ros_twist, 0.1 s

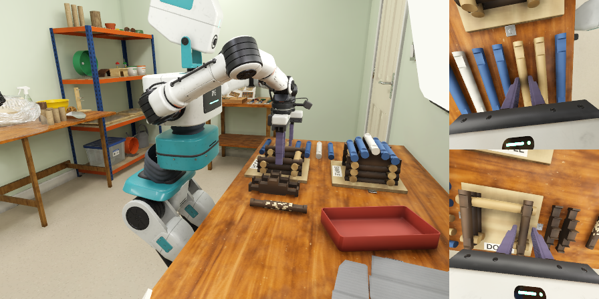R 397 -23 67, 0 0 -100, -2 -100 0, 40. L 394 312 19, 0 0 -100, -100 4 0, 23. Base. Camera 489 -1011 404, -28 92 -29, 96 28 -2

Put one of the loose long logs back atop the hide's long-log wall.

right_twist: {linear: {x: -0.002, y: 0.000, z: 0.061}, angular: {x: 0.00, y: 0.00, z: 0.00}}
right_gripper: {position: 0.040}
left_twist: {linear: {x: 0.001, y: 0.000, z: 0.058}, angular: {x: 0.00, y: 0.00, z: 0.00}}
left_gripper: {position: 0.017}
cmd_vel: {linear: {x: 0.000, y: 0.000}, angular: {z: 0.00}}
